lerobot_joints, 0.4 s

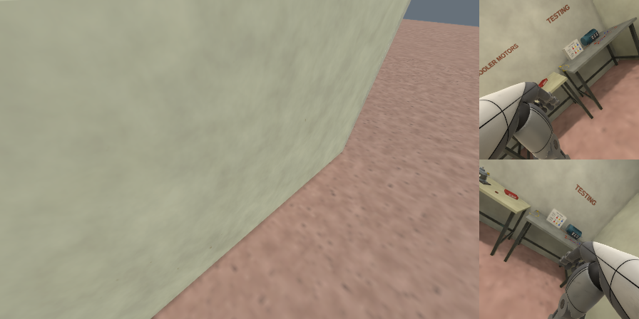R joints 11 8 -5 135 0 -93 11, 553 -270 215, 26 0 -97, 97 0 26, 104, tips 9 -10 133, 25 112 135, 7 113 135, -11 113 131. L joints 14 48 -30 137 9 -82 55, 552 269 214, 26 0 -97, -97 0 -26, 104, tips 9 10 133, 25 -112 135, 6 -113 135, -11 -113 131. Torso joints 693. Base. Camera -617 -2300 1544, 36 64 -68, 87 -50 -1
{"right_j1.pos": 10.7, "right_j2.pos": 7.9, "right_j3.pos": -4.8, "right_j4.pos": 135.4, "right_j5.pos": 0.3, "right_j6.pos": -93.4, "right_j7.pos": 11.1, "right_grip.pos": 100, "right_thumb_x.pos": 8.8, "right_thumb_y.pos": -10.0, "right_thumb_z.pos": 133.1, "right_index_x.pos": 24.9, "right_index_y.pos": 112.3, "right_index_z.pos": 134.9, "right_middle_x.pos": 6.5, "right_middle_y.pos": 112.7, "right_middle_z.pos": 135.3, "right_ring_x.pos": -11.4, "right_ring_y.pos": 113.2, "right_ring_z.pos": 131.3, "left_j1.pos": 13.6, "left_j2.pos": 47.8, "left_j3.pos": -29.7, "left_j4.pos": 137.4, "left_j5.pos": 9.4, "left_j6.pos": -81.8, "left_j7.pos": 54.5, "left_grip.pos": 100, "left_thumb_x.pos": 8.8, "left_thumb_y.pos": 9.9, "left_thumb_z.pos": 133.1, "left_index_x.pos": 24.9, "left_index_y.pos": -112.4, "left_index_z.pos": 134.9, "left_middle_x.pos": 6.5, "left_middle_y.pos": -112.6, "left_middle_z.pos": 135.3, "left_ring_x.pos": -11.4, "left_ring_y.pos": -113.2, "left_ring_z.pos": 131.3, "t1.pos": 693.0, "forward.pos": 0.0, "left.pos": 0.0, "turn_left.pos": 0.0}

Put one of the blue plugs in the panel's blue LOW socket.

{"right_j1.pos": 10.7, "right_j2.pos": 7.9, "right_j3.pos": -4.8, "right_j4.pos": 135.5, "right_j5.pos": 0.3, "right_j6.pos": -93.4, "right_j7.pos": 11.1, "right_grip.pos": 100, "right_thumb_x.pos": 8.8, "right_thumb_y.pos": -9.9, "right_thumb_z.pos": 133.1, "right_index_x.pos": 24.9, "right_index_y.pos": 112.2, "right_index_z.pos": 134.9, "right_middle_x.pos": 6.5, "right_middle_y.pos": 112.7, "right_middle_z.pos": 135.4, "right_ring_x.pos": -11.4, "right_ring_y.pos": 113.0, "right_ring_z.pos": 131.4, "left_j1.pos": 13.6, "left_j2.pos": 47.8, "left_j3.pos": -29.7, "left_j4.pos": 137.4, "left_j5.pos": 9.4, "left_j6.pos": -81.8, "left_j7.pos": 54.5, "left_grip.pos": 100, "left_thumb_x.pos": 8.8, "left_thumb_y.pos": 9.9, "left_thumb_z.pos": 133.1, "left_index_x.pos": 24.9, "left_index_y.pos": -112.5, "left_index_z.pos": 134.8, "left_middle_x.pos": 6.5, "left_middle_y.pos": -112.6, "left_middle_z.pos": 135.3, "left_ring_x.pos": -11.4, "left_ring_y.pos": -113.2, "left_ring_z.pos": 131.3, "t1.pos": 693.0, "forward.pos": 114.3, "left.pos": 1.0, "turn_left.pos": -1.6}
